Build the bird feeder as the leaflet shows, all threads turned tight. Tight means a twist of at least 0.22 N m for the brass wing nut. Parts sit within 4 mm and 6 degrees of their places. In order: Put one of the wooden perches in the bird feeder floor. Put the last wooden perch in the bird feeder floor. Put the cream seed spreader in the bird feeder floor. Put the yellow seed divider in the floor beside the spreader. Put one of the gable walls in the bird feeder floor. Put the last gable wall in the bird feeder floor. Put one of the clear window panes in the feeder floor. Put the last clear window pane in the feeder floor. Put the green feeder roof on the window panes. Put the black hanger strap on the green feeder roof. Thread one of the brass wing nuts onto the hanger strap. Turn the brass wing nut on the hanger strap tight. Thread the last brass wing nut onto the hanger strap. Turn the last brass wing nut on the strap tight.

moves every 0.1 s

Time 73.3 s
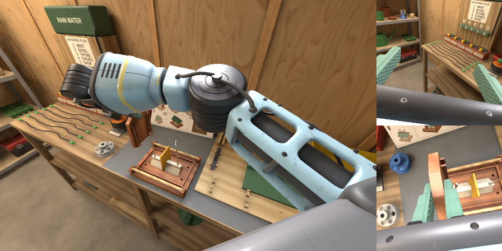C539 R452581359526579556591499459015e512535307 L346541253454509588588517544110e385609185 E484538

R501553505
R504550506
R503546505
R503535505
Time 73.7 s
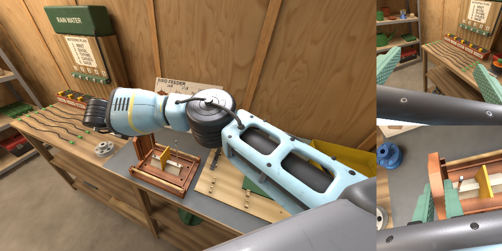C539 R453603362525579556591500459015e512546309 L346541253454509588588517544110e385609184 E484538

R502524503
R501512501
R500504500
hold
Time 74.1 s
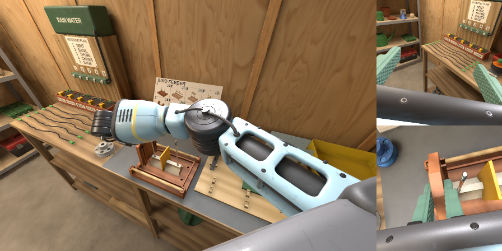C539 R453610362525579556591500459015e511550309 L346541253454509588588517544110e385609185 E484538

hold
R500500500
R500502500
R499504500
R499505500500500499500
